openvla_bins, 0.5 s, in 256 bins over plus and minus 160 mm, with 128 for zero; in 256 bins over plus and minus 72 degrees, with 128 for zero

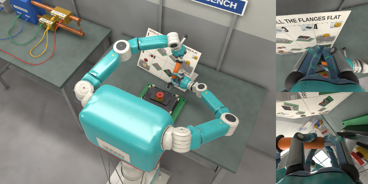R 236 -94 1714, -69 -40 60, -66 69 -30, 28, tips 0 -26 122, 14 0 122, 0 16 122, -28 0 122. L 276 -232 1663, 37 28 89, 92 -21 -32, 0, tips 0 4 123, 6 0 124, 0 -5 124, -6 0 123. Base. Camera 1522, -4 -57 -82

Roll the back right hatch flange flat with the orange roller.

128 133 135 129 128 127 27 128 128 128 128 128 129 129 128 129 128 128 129 126 136 131 128 128 128 0 128 128 128 128 128 128 128 128 128 128 128 128 128 128 128
